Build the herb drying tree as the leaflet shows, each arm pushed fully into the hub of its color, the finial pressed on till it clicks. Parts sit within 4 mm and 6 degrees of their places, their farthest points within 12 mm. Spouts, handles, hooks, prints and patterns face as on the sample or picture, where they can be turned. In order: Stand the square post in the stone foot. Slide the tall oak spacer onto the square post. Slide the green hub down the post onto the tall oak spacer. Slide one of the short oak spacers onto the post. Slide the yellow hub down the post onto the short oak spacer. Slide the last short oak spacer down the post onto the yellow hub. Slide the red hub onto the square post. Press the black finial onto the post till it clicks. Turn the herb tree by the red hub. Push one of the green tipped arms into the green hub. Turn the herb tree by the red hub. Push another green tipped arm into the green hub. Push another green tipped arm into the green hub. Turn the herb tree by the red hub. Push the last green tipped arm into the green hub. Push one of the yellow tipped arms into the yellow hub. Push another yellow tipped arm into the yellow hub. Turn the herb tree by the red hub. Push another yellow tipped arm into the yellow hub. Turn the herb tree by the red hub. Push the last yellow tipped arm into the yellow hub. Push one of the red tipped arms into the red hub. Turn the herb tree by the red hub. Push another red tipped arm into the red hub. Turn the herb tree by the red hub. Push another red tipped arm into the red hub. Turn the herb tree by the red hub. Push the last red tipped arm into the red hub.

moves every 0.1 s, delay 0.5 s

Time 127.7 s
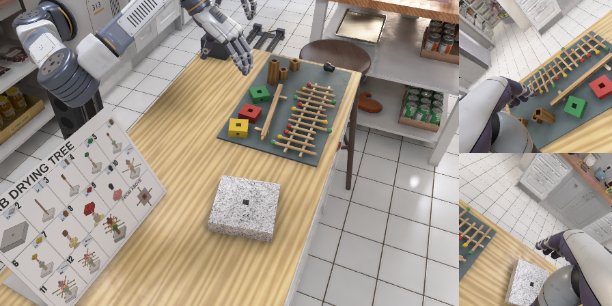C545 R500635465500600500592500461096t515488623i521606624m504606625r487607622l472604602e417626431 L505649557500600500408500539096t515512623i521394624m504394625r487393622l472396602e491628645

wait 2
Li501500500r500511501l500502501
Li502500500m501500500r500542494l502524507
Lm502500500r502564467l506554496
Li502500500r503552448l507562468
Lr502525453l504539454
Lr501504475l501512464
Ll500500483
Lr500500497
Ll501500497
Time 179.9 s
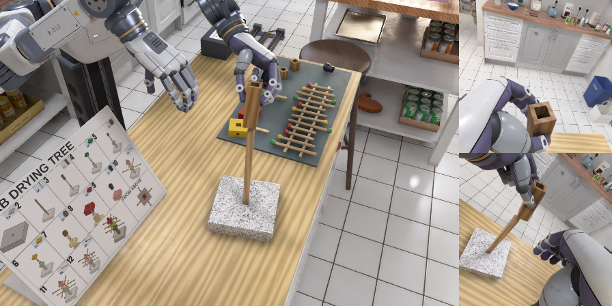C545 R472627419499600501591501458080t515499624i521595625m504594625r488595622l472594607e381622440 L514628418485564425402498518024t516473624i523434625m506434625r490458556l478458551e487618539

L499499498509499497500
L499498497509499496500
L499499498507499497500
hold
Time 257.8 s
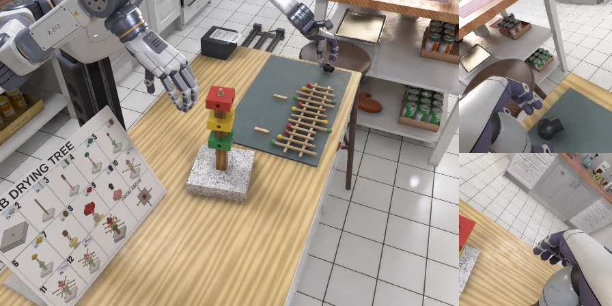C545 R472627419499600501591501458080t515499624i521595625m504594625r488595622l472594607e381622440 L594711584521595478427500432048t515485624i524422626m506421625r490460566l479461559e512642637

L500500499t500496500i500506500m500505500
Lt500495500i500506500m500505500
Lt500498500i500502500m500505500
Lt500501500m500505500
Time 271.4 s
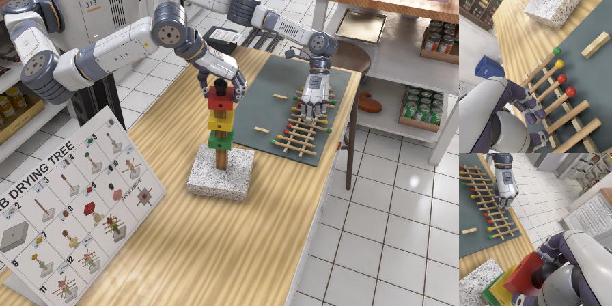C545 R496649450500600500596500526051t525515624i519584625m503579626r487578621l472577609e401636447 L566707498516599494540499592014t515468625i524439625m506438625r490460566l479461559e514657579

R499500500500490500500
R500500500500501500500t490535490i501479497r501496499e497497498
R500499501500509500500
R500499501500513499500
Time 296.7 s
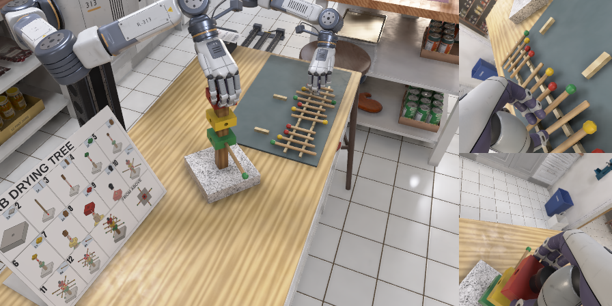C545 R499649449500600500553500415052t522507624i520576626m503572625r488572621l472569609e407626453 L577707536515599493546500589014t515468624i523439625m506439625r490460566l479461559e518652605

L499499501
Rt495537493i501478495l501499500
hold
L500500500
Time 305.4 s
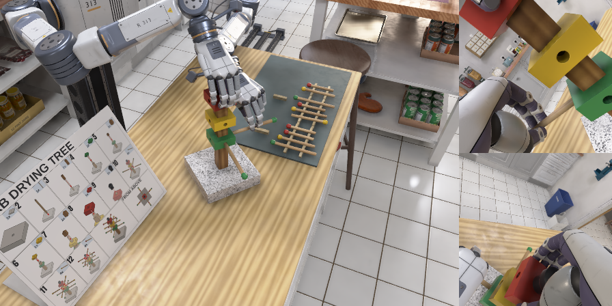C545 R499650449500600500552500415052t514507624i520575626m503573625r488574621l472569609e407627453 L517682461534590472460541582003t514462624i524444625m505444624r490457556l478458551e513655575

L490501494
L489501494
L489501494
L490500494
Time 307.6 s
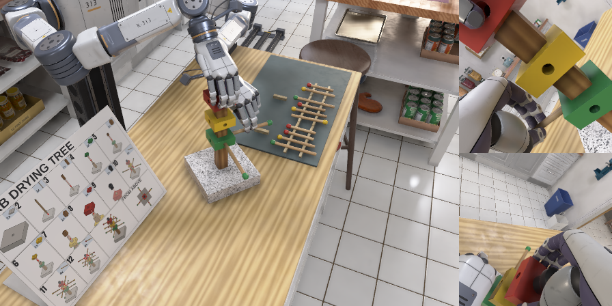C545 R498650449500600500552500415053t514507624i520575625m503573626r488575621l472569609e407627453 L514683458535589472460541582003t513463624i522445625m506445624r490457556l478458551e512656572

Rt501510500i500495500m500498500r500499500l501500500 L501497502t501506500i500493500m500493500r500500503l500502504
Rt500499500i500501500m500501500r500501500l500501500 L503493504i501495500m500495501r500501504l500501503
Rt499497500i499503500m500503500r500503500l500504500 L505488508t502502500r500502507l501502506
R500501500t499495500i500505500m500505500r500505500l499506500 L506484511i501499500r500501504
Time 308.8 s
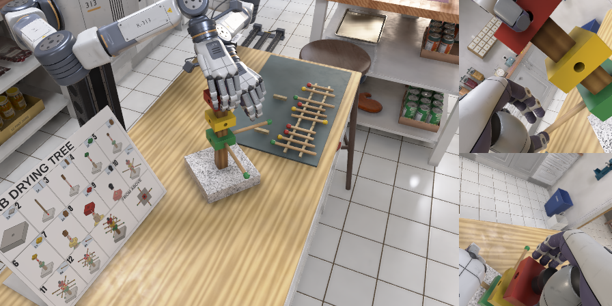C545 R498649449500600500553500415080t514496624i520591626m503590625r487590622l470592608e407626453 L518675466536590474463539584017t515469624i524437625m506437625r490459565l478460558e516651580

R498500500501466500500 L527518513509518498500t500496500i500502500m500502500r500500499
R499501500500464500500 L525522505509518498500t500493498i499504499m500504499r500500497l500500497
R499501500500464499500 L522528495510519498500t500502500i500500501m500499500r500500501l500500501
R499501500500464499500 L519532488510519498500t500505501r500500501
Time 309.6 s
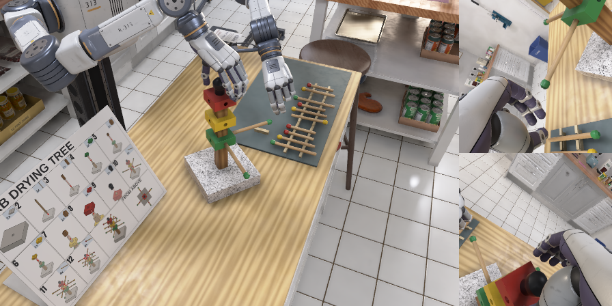C545 R498643449500600500594500465074t515502624i520591625m504591626r487592622l472593608e400629447 L540686480530593481508517598005t515461623i523441624m506442624r490460564l479461558e518646592

R496507503500479500500 L507520494503507498500
R495510504500481500500t500506501i501493501m500495500r500495500l500495501 L503512497
R495511503500486500500e501505500
R496511503500490500500t500505500m500495500r500495500l500495501e498504499 L500502500e500500500
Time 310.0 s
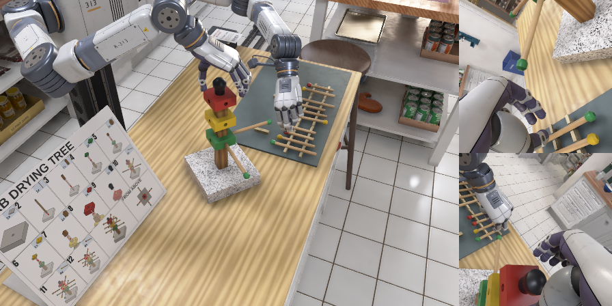C545 R497644449500600500599500511074t515502624i520591625m504591625r487592622l473593608e401632448 L547699474529595487532504595014t515468624i524439626m506439625r490460566l479461560e515652577

R497508502500495500500t500503500i500496500m500495500r500495500l500494500 Le501497499
R498504501500497500500i500496500m500495500r500495500l500494500
R499502500t500503500i500496500m500495500r500495500l500495500
R500501500t500503500i500495500m500495500r500495500l500495500
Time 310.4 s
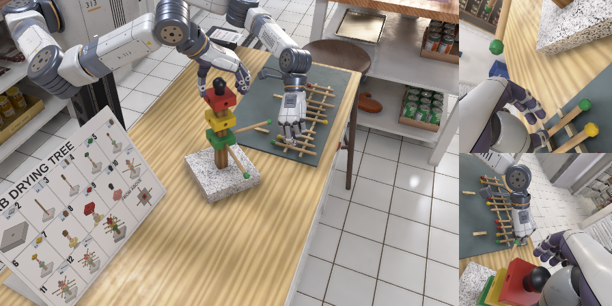C545 R496646450500600500593500537073t515503624i521590625m504590626r487591622l473592608e403634449 L549706472529595488540500592014t515468624i524439626m506439625r490460566l479461560e512654572

Rt500498500i500495500m500495500r500495500l500494500
Rt500505500i500497500m500499500r500494500l500497500
Rt501520498i499492499m500497499r500498500
Rt502535494i499487498m500495499r500497500
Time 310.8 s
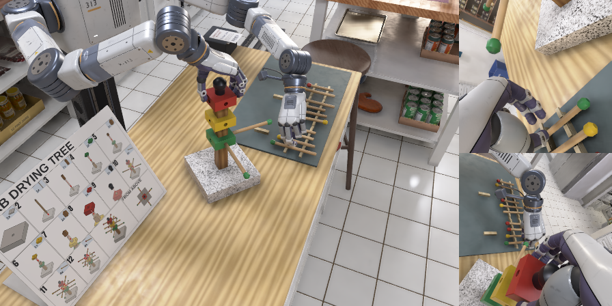C545 R495649451500600500589500546059t515508625i521582626m504583626r488583622l473583609e402635448 L549706472529595488539500592014t515468624i524439626m506439625r490460566l479461560e512654572

Rt502537492i499484497m500492498r500496499
Rt502536491i500479496m500488497l500498500
Rt501535492m500487497l500497500
Ri500478496
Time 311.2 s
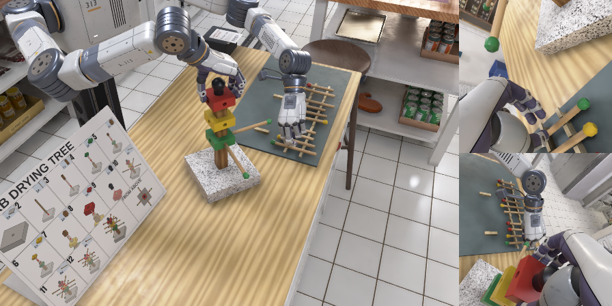C545 R495649451500600500589500546057t515507625i521579626m504579626r487579622l473577609e402635448 L549706472529595488539500592014t515468624i524439626m506439625r490460566l479461560e512654572

hold
L499499501
hold
hold
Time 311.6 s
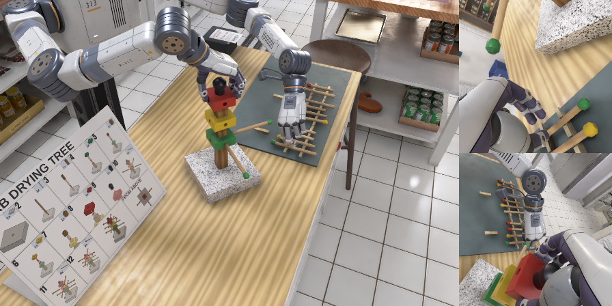C545 R495650451500600500589500546053t516512624i521580626m504580625r487580622l472577609e402636448 L549706472529595488539500592014t515468624i524439626m506439625r490460566l479461560e512654572

Rt499536491m500489497
hold
hold
L501502500
L501505500
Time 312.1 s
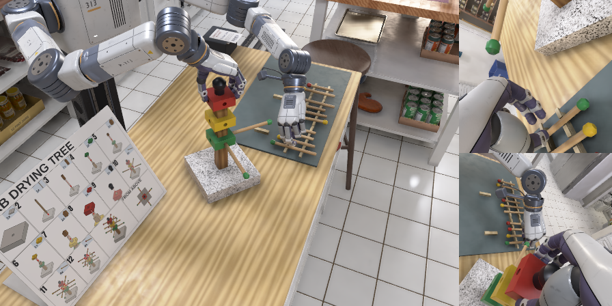C545 R495650451500600500589500546053t516511625i521580626m504579625r487580621l472575609e402636448 L549706472529595488539500592014t515468624i524439626m506439625r490460566l479461560e513654573

L502510499
L502514499
L502516500
L502515500
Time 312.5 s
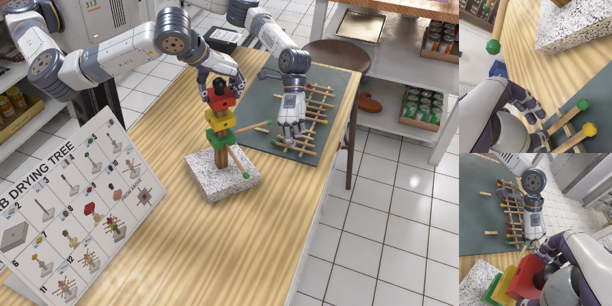C545 R495650451500600500589500546053t515512625i521580626m504579625r487580621l472575609e402636448 L549706472529595488539500592014t515468624i524439626m506439625r490460566l479461560e513654573

L501511500
L501507500
L500503500
hold
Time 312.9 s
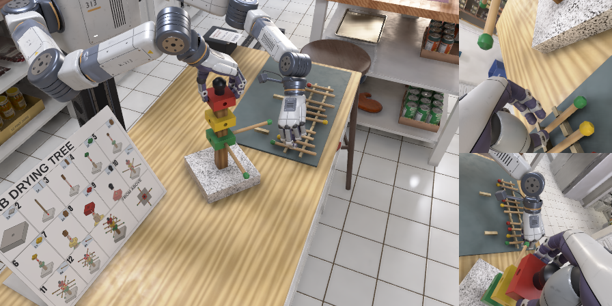C545 R495650451500600500589500546053t515512625i521580626m504579625r487580621l472575609e402636448 L550710472529595488539500592014t515468624i524439626m506439625r490460566l479461560e512656571

hold
Lt500495500i500506499m500504500
hold
Li500506500m500504500
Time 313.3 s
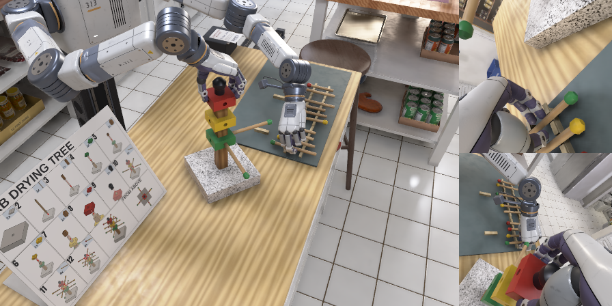C545 R495650451500600500589500546053t515512624i521580626m504579625r487580621l472575609e402636448 L550714472529595488539500592014t515468624i524439626m506439625r490460566l479461560e511658571

Li500501500m500504500
Lt500499500m501500500
Lt501490497i499505498m500503498r500500499l500500499
Lt502481493i498509497m500507496r500500497l500500497
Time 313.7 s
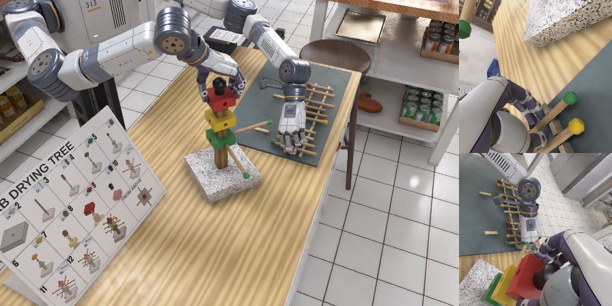C545 R495650451500600500589500546053t515512624i521580626m504579625r487580621l472575609e402636448 L550714472529595488539500592008t515465624i524443625m506441625r490460566l479461560e511658570

Lt503475489i497512495m499511494
Lr500500497l501500497
Rt499536491r501495500 Lt501484494i498510496m499508497r500500497l501499498
Lt501485495l501499498
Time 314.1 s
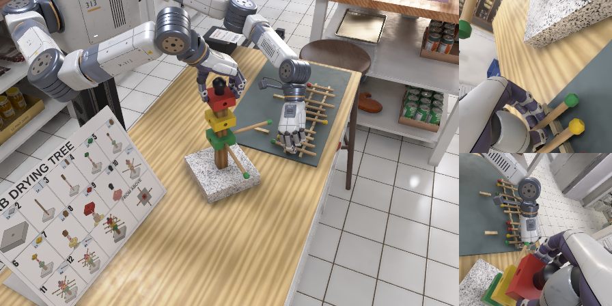C545 R495650451500600500589500546053t515512624i521580626m504579625r487580621l472575609e402636448 L550714472529595488539500592006t515464625i524443625m506442625r490460566l479461559e511658570

Lr500500497l500500498
Ll500500498
Lm500507497r500500497l500500498
R500500500500499500500 L500499500
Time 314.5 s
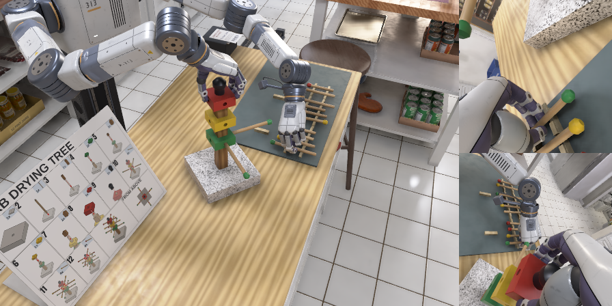C545 R495650451500600500589500546053t515512624i521580626m504579625r487580621l472575609e402636448 L550714472529595488539500592003t516461624i523443625m506443624r490460562l479461556e511658571

R501500501500498500500 L500497500r500499498l500499498
R502502501500497500500 L500492500
R502504501t502536492i500480496 L500487500500501500500
R501506500500498500500 L496482503500502500500i499509497r499499499l500499499
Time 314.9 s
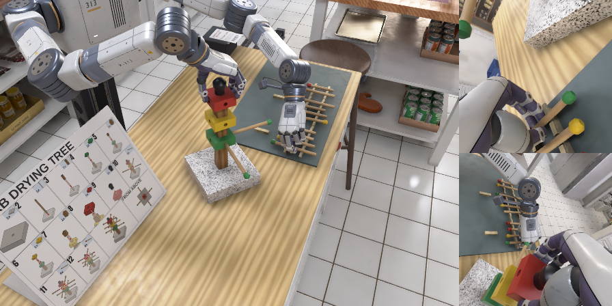C545 R495650451500600500589500546053t513512624i521580626m504579625r487581622l472575609e402636448 L550714472529595488539500592004t515463624i523444625m506444625r491460559l479460553e511658571

R500508500 L489481509500504500500
L479481516500507500500
L470482523500510500500r500498499e513491536
R501508499 L463483524500513501500t502483493i498509496m499508496e511490536
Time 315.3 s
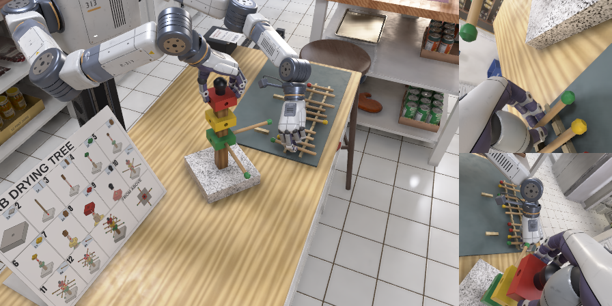C545 R496650452500600500588500548053t513511624i521579626m504579625r487581622l472575609e403635449 L550712472529595488540500592004t515463624i523444625m506443625r491459557l478459552e511657571

L458484522500515501500t502480492i498511496m499509496
Rt503536491m499489498r501495499 L453485516500516501500t502478491i497512495m499510495
L452484507500515500500t502477490
L450484499501515501500
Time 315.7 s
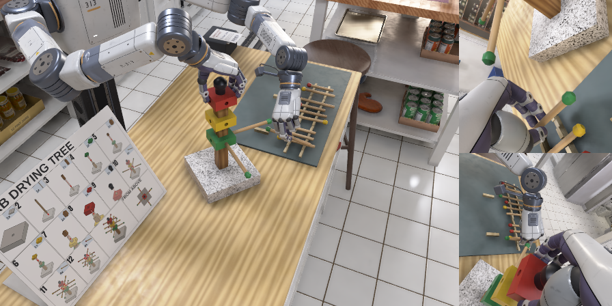C545 R495650452501600500587499549053t513511624i521579625m505579625r487580622l472575609e403636449 L542704478529595485548500588004t515463624i524444625m506443625r490458556l478458551e515654581

L448483493501516501500i498513495
L448483490501516501500t503480492i498512495m500509495
Rt504536492m499490498 L448482489500515500500t502485494i499509496m500507496e498493483
L450483489500515500500e498490483
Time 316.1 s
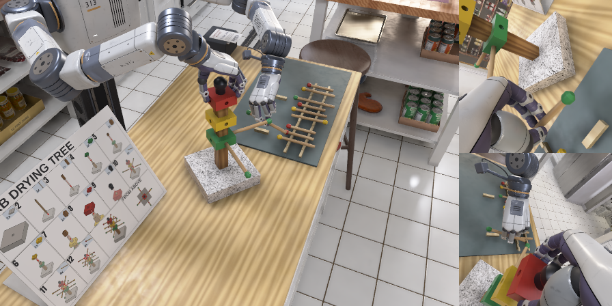C545 R495650452501600500587499549053t513511624i521579625m504578625r488580622l472575609e403636449 L524697485525594479564500577003t515462624i523444625m506444625r490457556l478458551e518652591

L451484490500515501500m500507497
L458486489500513501500
L469488488500510501500
L481492489500507500500
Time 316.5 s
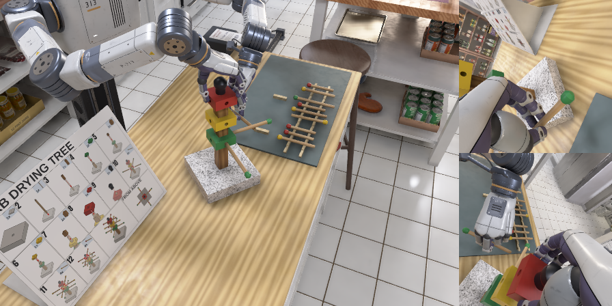C545 R495650452501600500587499549053t514511624i521579625m504578625r488580621l472575609e403636449 L503690482520595475579500561003t515462624i523444625m506444625r490457556l478458551e517650587

L492496491
L498500494
L501501497500500501500
hold
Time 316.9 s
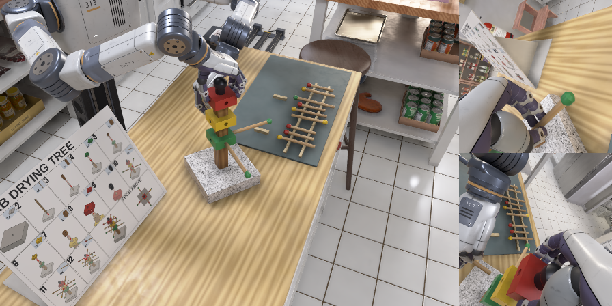C545 R495650452501600500587499549053t514511624i521579625m504578625r488580621l472575609e403636449 L486684478515595471589500546004t515463624i524444625m506443625r490457556l478458551e516647579

hold
hold
hold
hold
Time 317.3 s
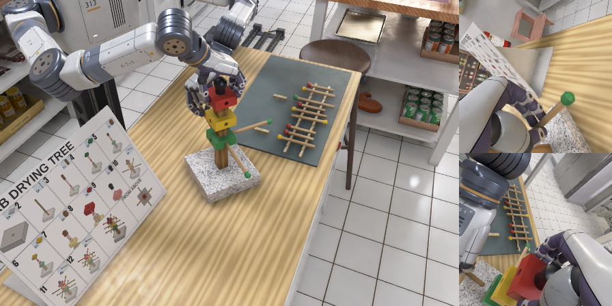C545 R495650452501600500587499549053t515511624i521579625m504578625r488580621l472575609e403636449 L483683475514595471590500544004t515463624i524444625m506443625r490457556l478458551e515647576

L501501498
L502501498
hold
hold
L501501499
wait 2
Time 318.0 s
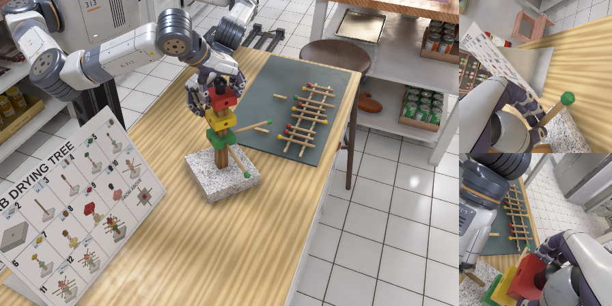C545 R495650452501600500587499549053t515511624i520579625m504578625r488580621l472575609e403636449 L484683475514595471590500544004t515463624i524444625m506443625r490457556l478458551e515647576

L500501498499499499500
L500501497497498498500
L501501497496497498500
L501501497496496498500
L502501496
L503501494t503484495m499508496
L503500494
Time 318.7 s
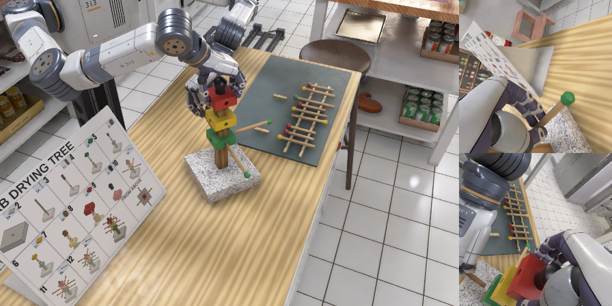C545 R495650452501600500587499549053t515511624i520579625m504578625r488580621l472575609e403636449 L484683475515594470590500545004t515463624i524444625m506443625r490457556l478458551e515647576

L503501494
L503500494
L504501494
L505500493t502483493
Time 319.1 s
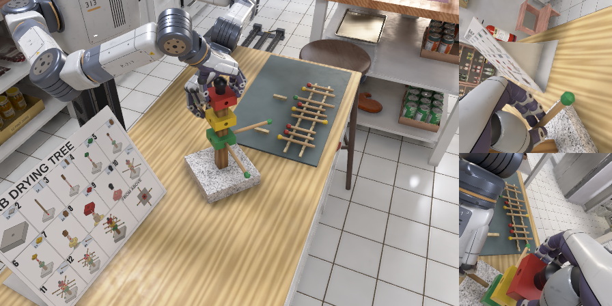C545 R495650452501600500587499549053t515511624i520579625m504578625r488580621l472575609e403636449 L484683473519592466588500548004t515463624i524444625m506443625r490457556l478458551e515647577

L505500492t501481492i497511496m500508496
L505500492t501478491i497512496m500509496
L506501492t501478491i497513495m499510496
L506501491i497514494m499510495
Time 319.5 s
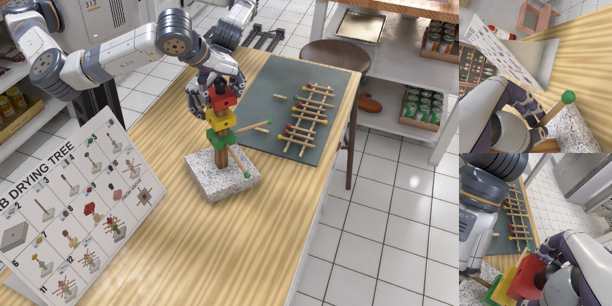C545 R495650452501600500587499549053t515511624i520579625m504578625r488580621l472575609e403636449 L485683472518593467588500548003t517463624i524444625m506444624r490457556l478458551e514647575

L507501490t500479491
L507501490
L508501490
L507502490t498478490m499508496
